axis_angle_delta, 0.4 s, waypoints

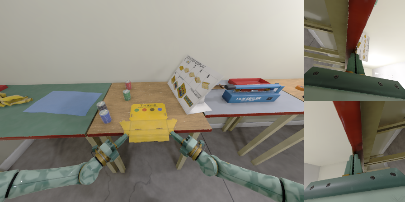R 469 -137 862, 77 64 0, 0 1 -100, 2. L 467 125 861, 76 -65 0, 0 0 100, 2. Base. Camera 159 -5 1363, 77 -4 -64, -5 -100 0

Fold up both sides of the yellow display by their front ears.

right position: 0.0 -0.1 0.1; rotation: -1.00 0.07 -0.02 4.5; gripper: 0.0
left position: 0.0 0.1 0.1; rotation: 1.00 0.02 0.06 6.6; gripper: 0.0
base: 0.0 0.0 0.0
